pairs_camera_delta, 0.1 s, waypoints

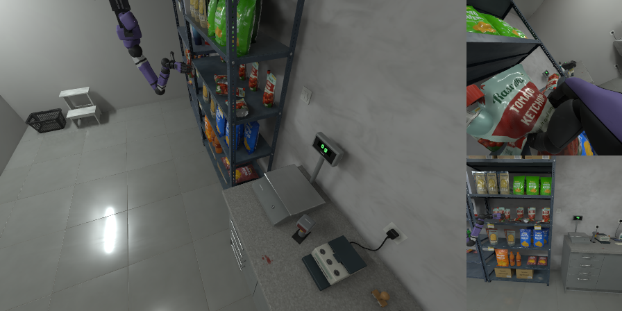R -353 -740 1665, 97 -1 25, 21 58 -79, 41, tips 16 11 123, 20 68 123, 4 65 124, -13 69 120, -28 61 108. Base. Camera 1101, 0 -70 -71

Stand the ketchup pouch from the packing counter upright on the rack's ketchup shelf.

position x=+1 y=+0 z=-1 rotation rx=-0.6 ry=-0.3 rz=+0.4 grip=-16 thumb thumb_x=-1 thumb_y=+9 thumb_z=-2 index index_x=+0 index_y=-5 index_z=-1 middle middle_x=+0 middle_y=-3 middle_z=-1 ring ring_x=+0 ring_y=-2 ring_z=+0 little little_x=+0 little_y=-1 little_z=+0 | base forward=-52 left=+1 turn_left=+0.1
